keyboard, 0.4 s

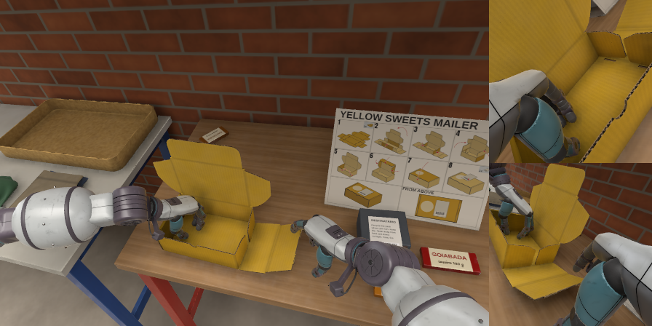R 64 744 431, -32 92 21, -35 -32 88, 66, tips 22 0 153, 22 118 155, 9 54 93. L -266 812 564, -1 100 1, -68 0 -74, 26, tips 19 -34 153, 29 -80 154, 6 -83 155. Base. Camera 835, -9 69 71, 99 12 0

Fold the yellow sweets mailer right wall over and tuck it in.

R> d2 r4 s22 k10 e10 j8 x11 thumb 0 6 0 index 0 -6 0
